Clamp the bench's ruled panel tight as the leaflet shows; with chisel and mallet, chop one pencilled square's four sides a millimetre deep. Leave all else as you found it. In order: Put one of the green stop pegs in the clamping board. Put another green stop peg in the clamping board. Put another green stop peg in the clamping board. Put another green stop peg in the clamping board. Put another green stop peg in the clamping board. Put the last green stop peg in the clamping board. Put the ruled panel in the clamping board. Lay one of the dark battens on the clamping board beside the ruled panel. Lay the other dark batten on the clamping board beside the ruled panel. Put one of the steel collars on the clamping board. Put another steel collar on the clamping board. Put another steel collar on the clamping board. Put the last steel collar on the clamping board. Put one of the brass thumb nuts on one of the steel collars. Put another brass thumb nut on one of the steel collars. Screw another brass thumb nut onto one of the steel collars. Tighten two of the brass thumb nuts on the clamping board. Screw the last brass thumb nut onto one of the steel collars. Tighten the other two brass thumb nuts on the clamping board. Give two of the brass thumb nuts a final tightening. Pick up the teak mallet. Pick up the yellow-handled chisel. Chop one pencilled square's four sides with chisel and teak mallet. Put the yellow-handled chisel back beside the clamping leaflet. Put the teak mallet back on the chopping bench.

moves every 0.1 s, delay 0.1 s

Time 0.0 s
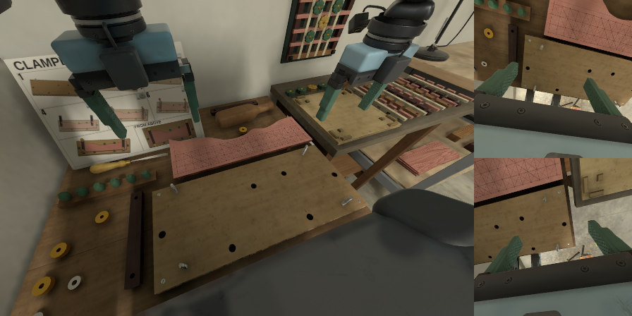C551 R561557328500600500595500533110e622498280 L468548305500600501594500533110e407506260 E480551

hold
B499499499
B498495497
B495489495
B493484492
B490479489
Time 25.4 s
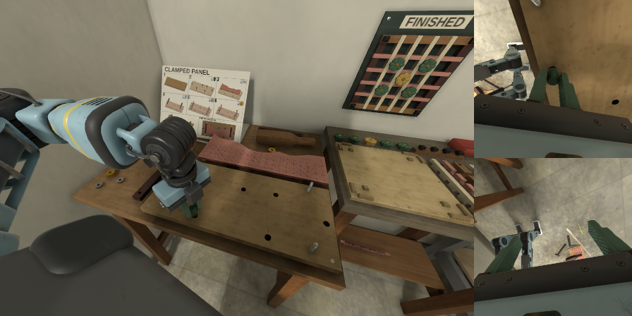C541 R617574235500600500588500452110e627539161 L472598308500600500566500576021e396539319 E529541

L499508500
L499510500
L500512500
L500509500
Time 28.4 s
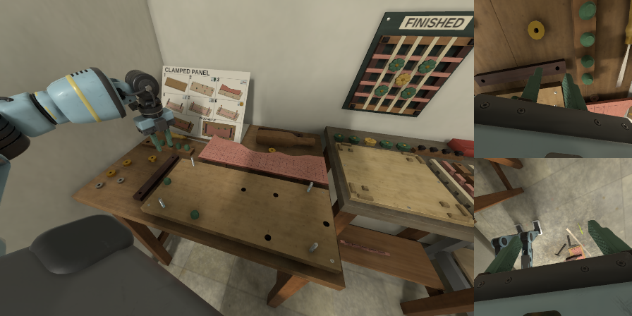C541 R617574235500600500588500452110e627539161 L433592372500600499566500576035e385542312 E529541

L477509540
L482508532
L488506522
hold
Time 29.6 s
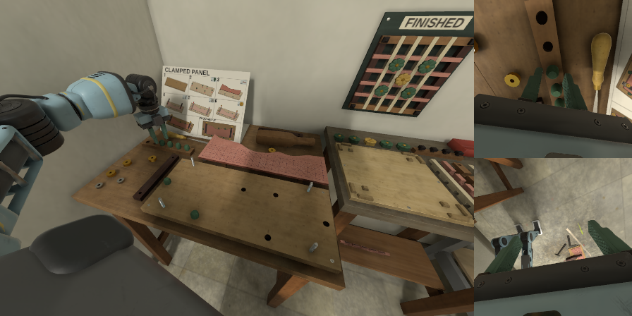C541 R617574235500600500588500452110e627539161 L421600391500600500565500576035e395544319 E529541

hold
L500501500
L500500500500500500465
hold
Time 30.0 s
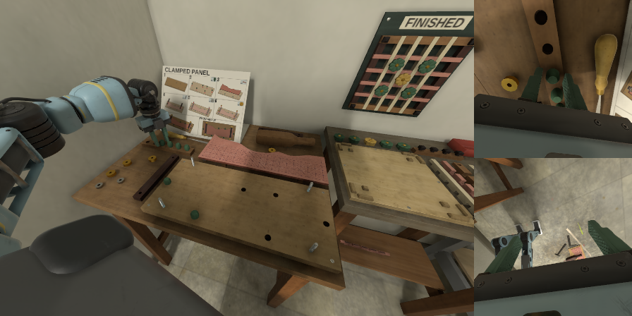C541 R617574235500600500588500452110e627539161 L421603391500600500566500576034e395545319 E529541

hold
hold
hold
hold
L500484500
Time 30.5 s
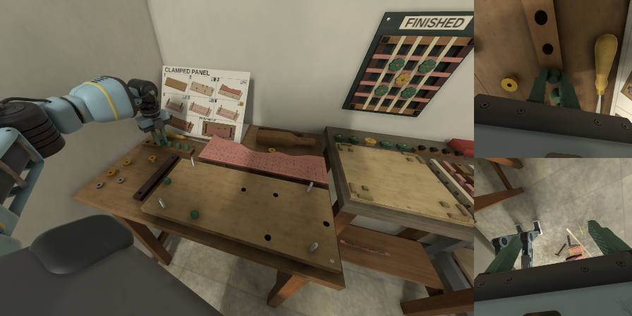C541 R617574235500600500588500452110e627539161 L421603391500600500565500576021e395545319 E529541

L502467500e500485500
L508457495
L516458488
L528474479
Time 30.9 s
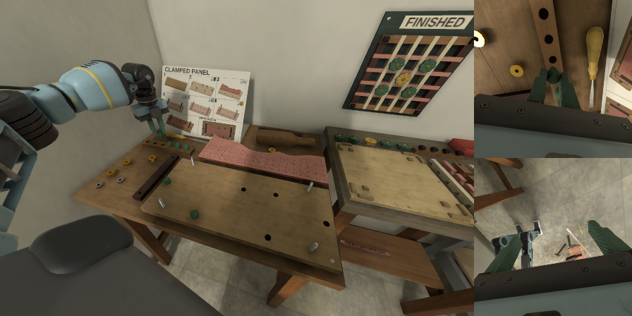C541 R617574235500600500588500452110e627539161 L423589390500600500566500576021e395540318 E529541

L539491472
L545500468
L546501467
L546501467
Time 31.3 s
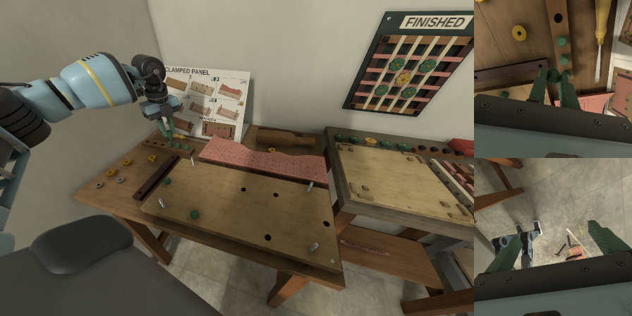C541 R617574235500600500588500452110e627539161 L440584378500600500566500576021e393538317 E529541

L546500467e508494504
L545500467
L546500467
L546501467
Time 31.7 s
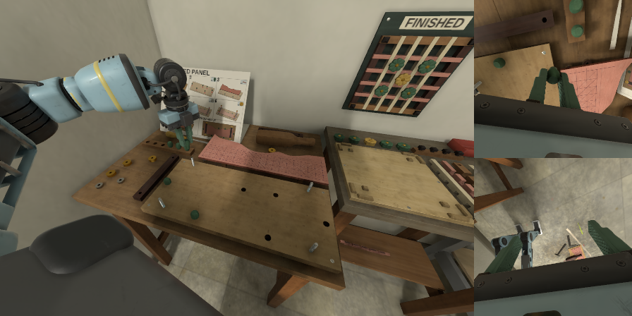C541 R617574235500600500588500452110e627539161 L460585363500600500565500576021e396537319 E529541

L546500468
L545500468e526493511
L545500467e527491510
L545500467
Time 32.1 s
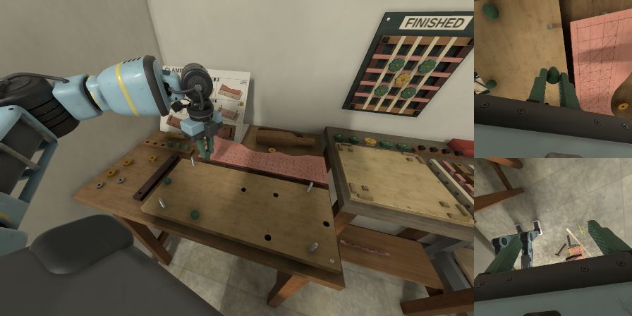C541 R617574235500600500588500452110e627539161 L480585349500600500565500576021e405535323 E529541

L545501468
L543508470
L538519472
L526527481
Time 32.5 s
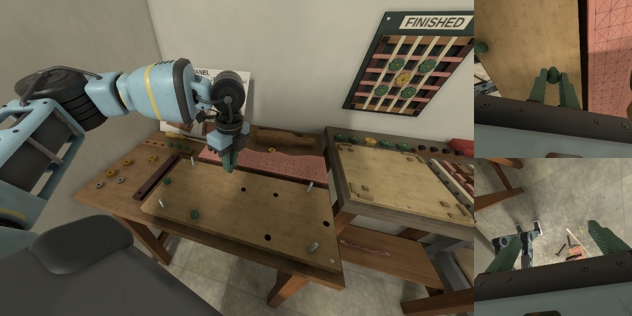C541 R617574235500600500588500452110e627539161 L498587335500600500565500576021e420533328 E529541

L514528490e513507503
L505518496e505504502
hold
hold
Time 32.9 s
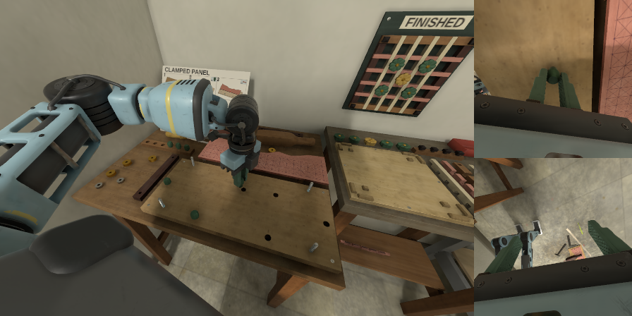C541 R617574235500600500588500452110e627539161 L504596331500600500566500576021e427537329 E529541

hold
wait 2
L505502497
L509504495
L507506496
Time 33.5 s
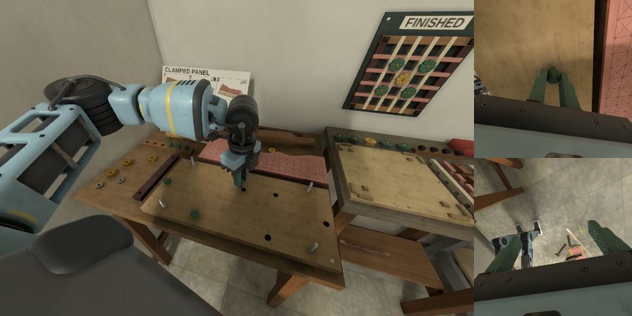C541 R617574235500600500588500452110e628539161 L505597331500600500565500576021e428537329 E529541

L503506499
L500508500
L500510500
L500512500
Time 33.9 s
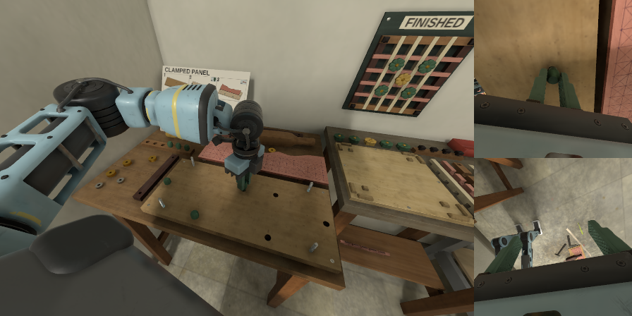C541 R617574235500600500588500452110e627539161 L507599330500600500566500576021e430538330 E529541

L500511500
hold
L500502500
hold
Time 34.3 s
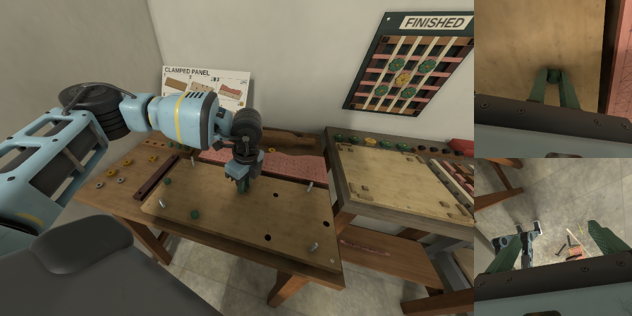C541 R617574235500600500588500452110e627539161 L507603330500600500565500576021e430540330 E529541

hold
L500500500
hold
hold
hold
L500500500500500500511
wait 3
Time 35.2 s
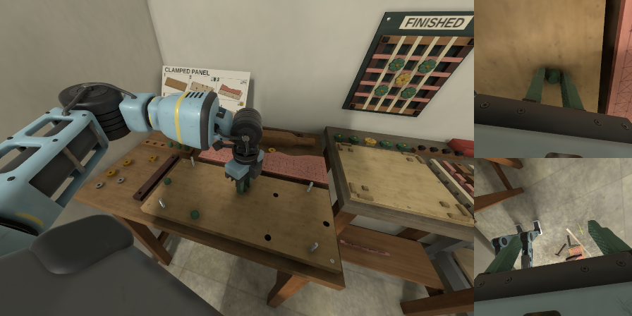C541 R617574235500600500588500452110e627539161 L507603330500600500565500576032e430540330 E529541

L499495501
L497483503
L490476509
L477480521
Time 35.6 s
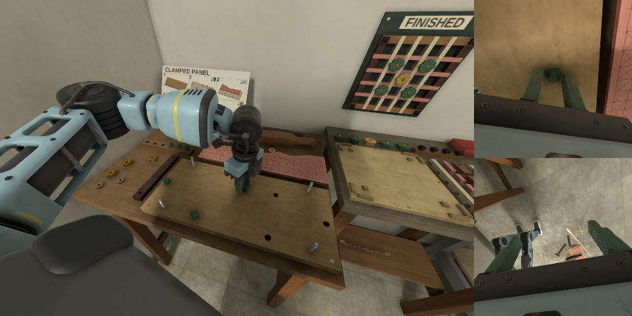C541 R617574235500600500588500452110e627539161 L506600330500600500565500576032e429539330 E529541

L465488532500500500503
L461492537
L461493537e472499492
L461494536e475497492
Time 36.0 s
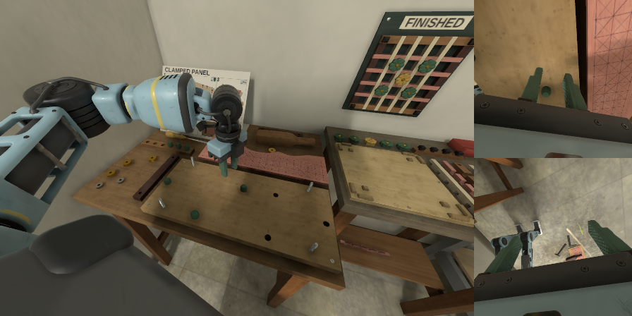C541 R617574235500600500588500452110e628539161 L493593342501600500566500576035e417538328 E529541

L461496536
L460499537
L460501537
L461502536
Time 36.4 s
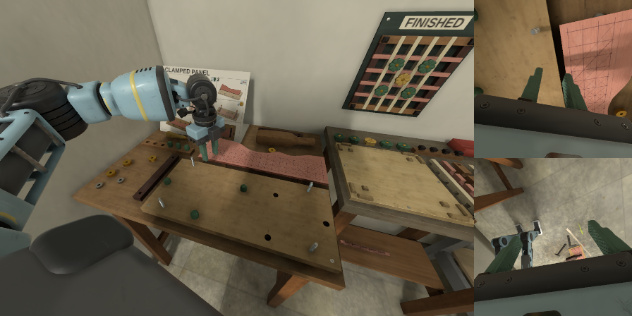C541 R617574235500600500588500452110e627539161 L476592358501600500566500575035e407538324 E529541

L461504536
L461507537
L464508534e496501499
L470507528
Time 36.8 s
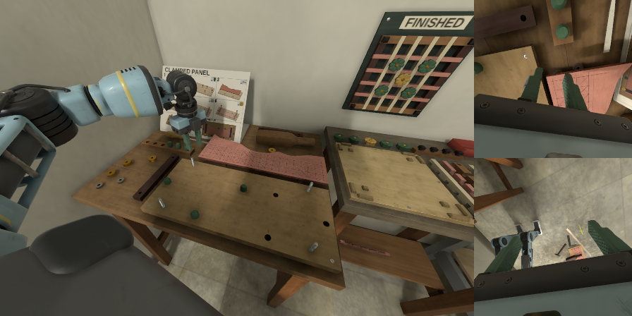C541 R617574235500600500588500452110e627539161 L457594376500600500566500576035e402540322 E529541

L479505519
L490503509
L498501503
hold
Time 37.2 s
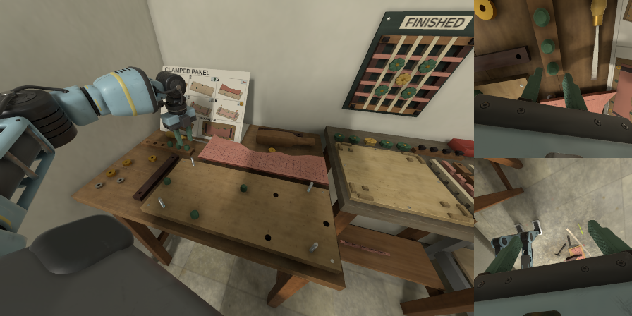C541 R617574235500600500588500452110e627539161 L450596383500600500566500575035e402541322 E529541

hold
hold
L500508499
L499515498
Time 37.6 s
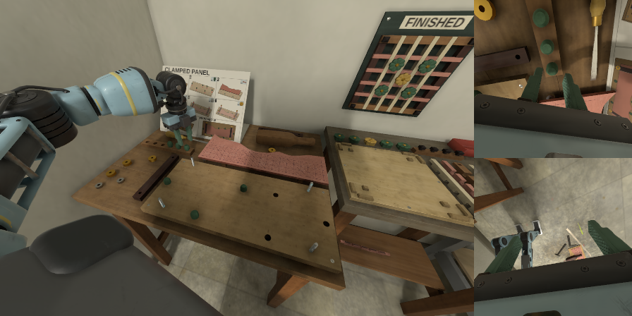C541 R617574235500600500588500452110e627539161 L450596383500600500566500575035e402541322 E529541

L499518499
L499515500
L500509500
L500503500
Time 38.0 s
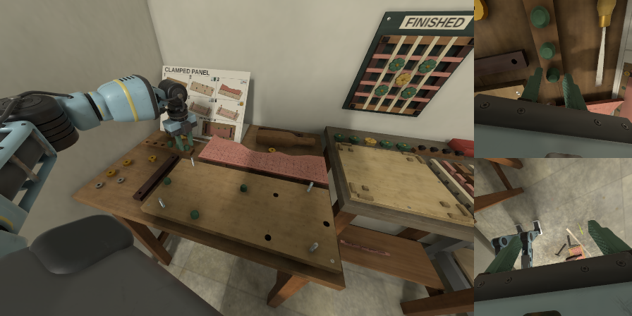C541 R617574235500600500588500452110e627539161 L450603382500600500566500576035e401543322 E529541

hold
L500500500500500501465
hold
L500500500500500500500
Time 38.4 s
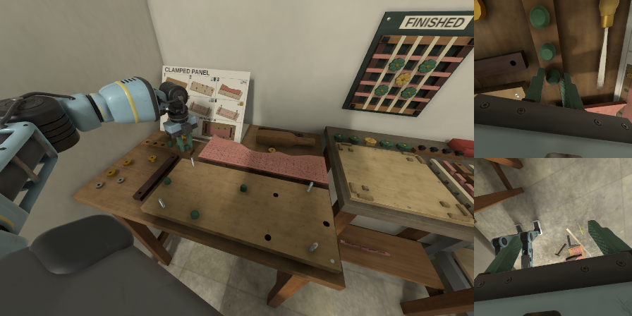C541 R617574235500600500588500452110e627539161 L450603382499600500566500576021e402543322 E529541

hold
hold
hold
L500485500
L503471498
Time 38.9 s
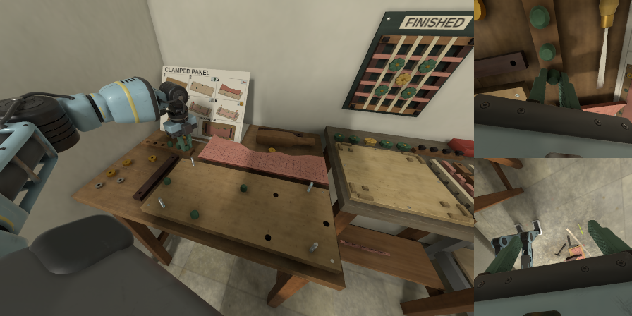C541 R617574235500600500588500452110e627539161 L450603382500600500566500576021e402543322 E529541

L516470489
L531479478
L540487472e509492504
L542491470e512492504
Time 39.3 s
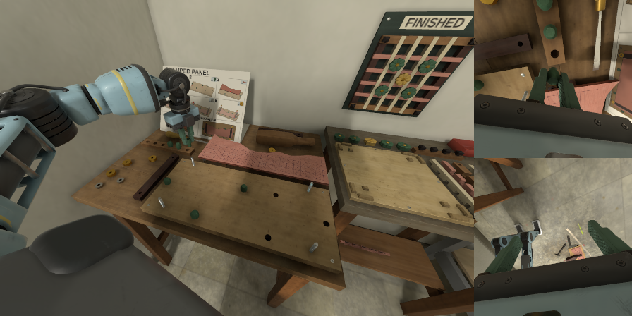C541 R617574235500600500588500452110e627539161 L456592378500600500566500576021e402540322 E529541

L543494470e516494506
L543497469e517495506
L544498469
L544499469
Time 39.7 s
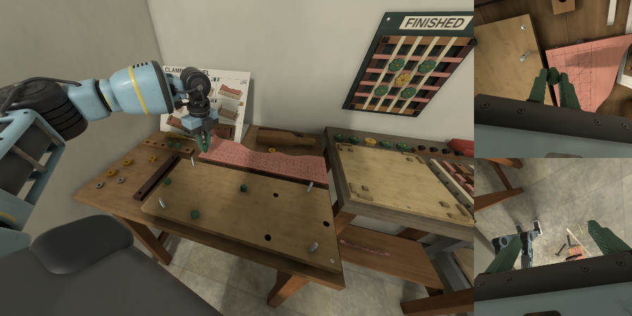C541 R617574235500600500588500452110e627539161 L475590364499600500566500576021e409537325 E529541

L544501469
L543502469
L543503469e532495506
L543505469
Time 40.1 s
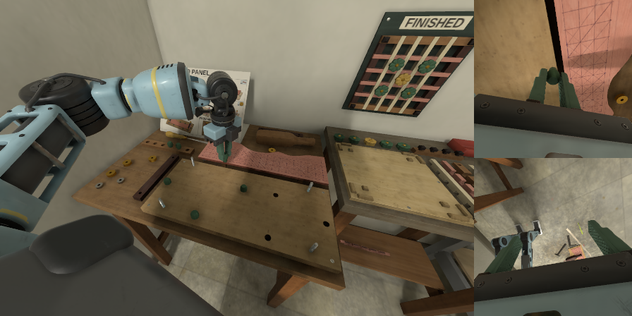C541 R617574235500600500588500452110e627539161 L496590349499600500565500576021e424536329 E529541

L543506470
L543508470
L543509470
L541510470e539500499
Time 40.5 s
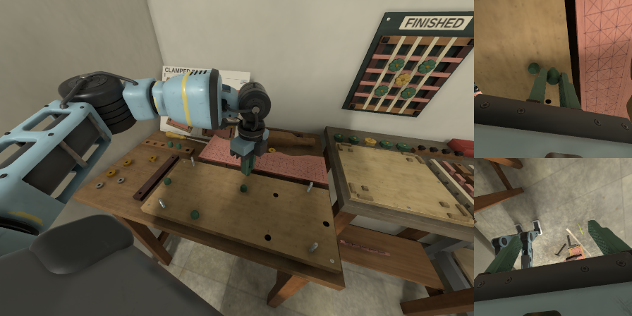C541 R617574235500600500588500452110e627539161 L512592338499600500566500575021e436536330 E529541

L535510475
L526508481
L514505490
L505502497
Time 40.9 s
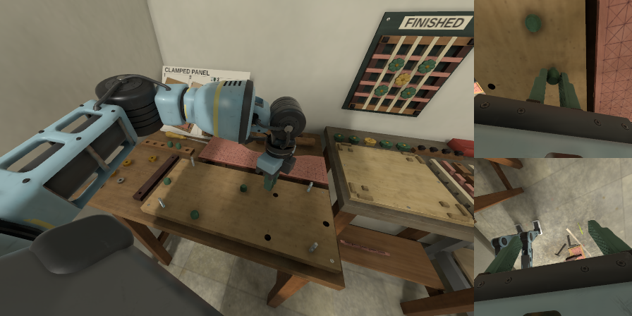C541 R617574235500600500588500452110e627539161 L527596327499600500565501576021e450536329 E529541

hold
hold
L505501497
L510502494
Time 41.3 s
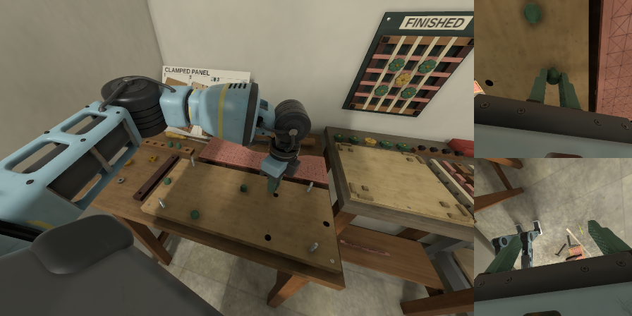C541 R617574235500600500588500452110e627539161 L529597326500600500565500576021e452537329 E529541

L508504495
L503506499
L500508500
L499510500
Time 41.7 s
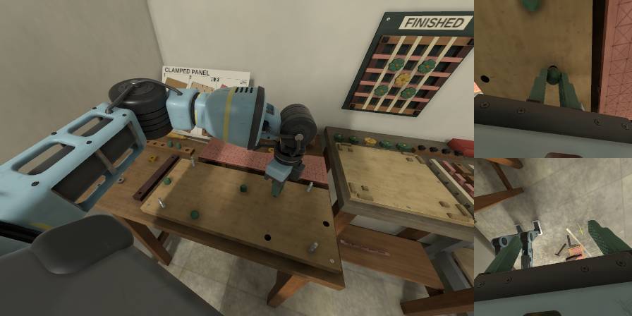C541 R617574235500600500588500452110e627539161 L531599324500600500566500576021e455538328 E529541

L500511500
L500511500
L500507500
hold
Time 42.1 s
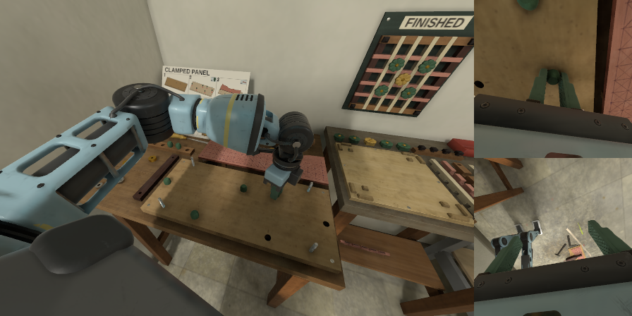C541 R617574235500600500588500452110e627539161 L531603324500600500566500576021e455540329 E529541

hold
L500501500500500500511
hold
hold
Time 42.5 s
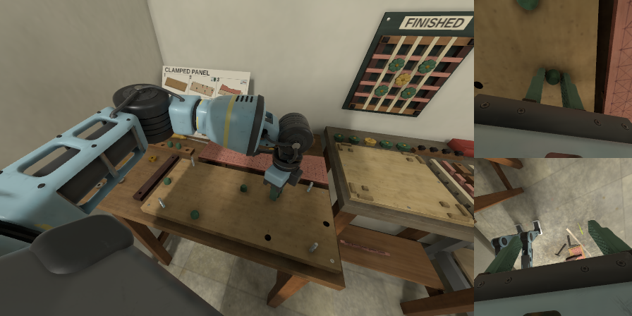C541 R617574235500600500588500452110e627539161 L531604324500600500566500576032e455540329 E529541

hold
L499492501
L497479502
L487475508
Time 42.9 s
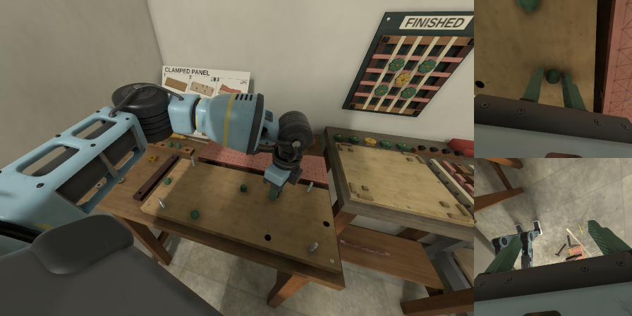C541 R617574235500600500588500452110e627539161 L531600325500600500566500575032e454539329 E529541

L471480519
L460487527
L457490529e458495502
L457493528500500500503e460496499
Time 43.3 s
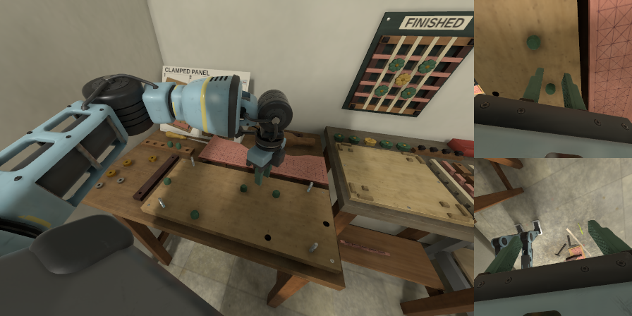C541 R617574235500600500588500452110e627539161 L518593333500600500566500576032e443536330 E529541

L457494529e461499498
L456496529e462501496
L456497529e465502495
L456499529e467504494
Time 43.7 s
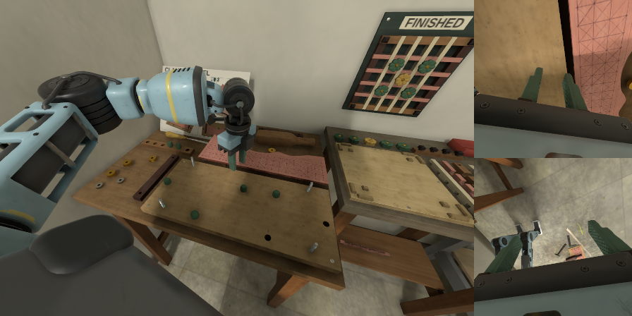C541 R617574235500600500588500452110e627539161 L497591347500600500566500575035e422536328 E529541

L457498529e470503493
L457499529e472502492
L457500529e473502491
L457500529
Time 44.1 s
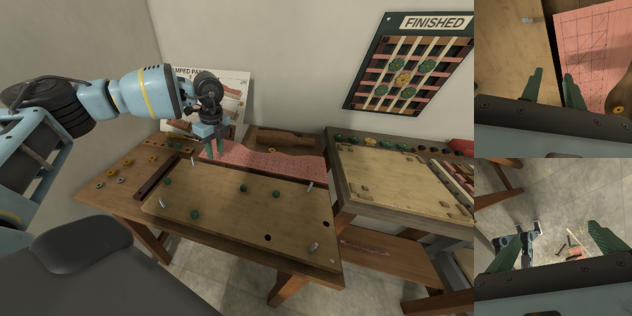C541 R617574235500600500588500452110e627539161 L478590360500600500566500575035e409537325 E529541

L456501529
L456503529
L457505529
L457507529
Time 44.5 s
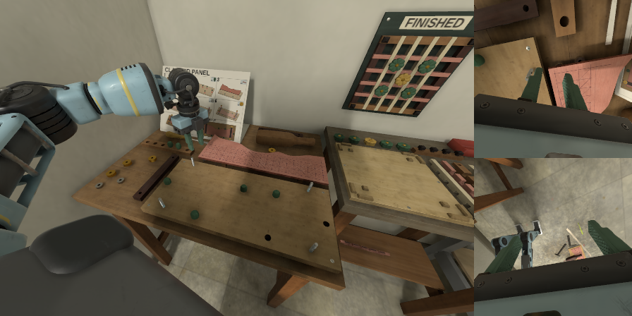C541 R617574235500600500588500452110e627539161 L462591371500600500566500575035e403539322 E529541

L457508529
L461508526e494501498
L469508521
L480506514
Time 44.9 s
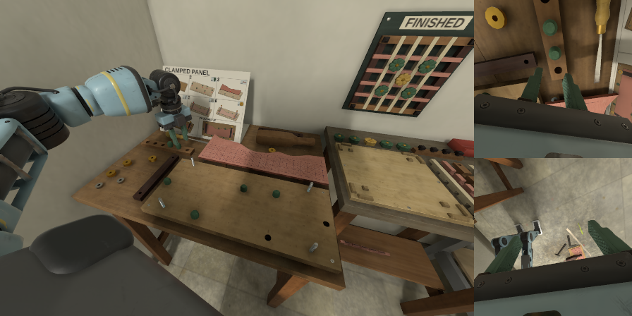C541 R617574235500600500588500452110e627539161 L444595383500600500566500576035e399541320 E529541

L491503506
hold
hold
L500507500
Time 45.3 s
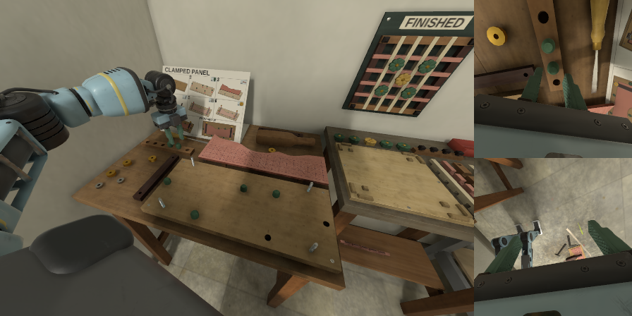C541 R617574235500600500588500452110e627539161 L441596385500600500566500575035e398541320 E529541

L498515501
L498518501
L499515500
L500509500
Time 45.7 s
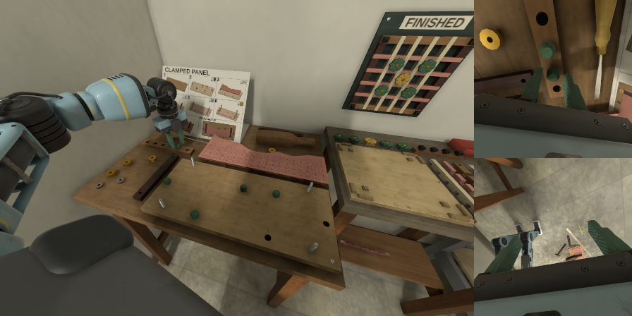C541 R617574235500600500588500452110e627539161 L440602385500600500566500576035e398544320 E529541

L500503500
hold
L501500500500500500465
hold
hold
